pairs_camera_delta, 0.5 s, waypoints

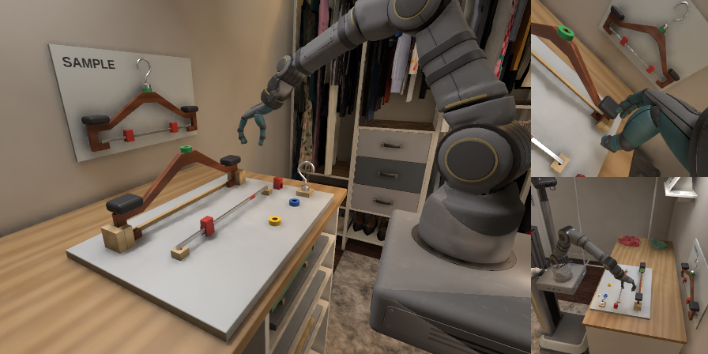R -39 -104 778, -3 96 27, -87 -16 46, 44, tips 13 11 104, 18 67 105, 4 68 105. Base. Camera 1166, 0 -94 -33

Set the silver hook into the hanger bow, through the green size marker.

position x=+123 y=+26 z=-19 rotation rx=-11.4 ry=-1.9 rz=+5.8 grip=-11 thumb thumb_x=+0 thumb_y=+5 thumb_z=+0 index index_x=+0 index_y=-4 index_z=+0 middle middle_x=+0 middle_y=-3 middle_z=+0 | base forward=+0 left=+0 turn_left=+0.0
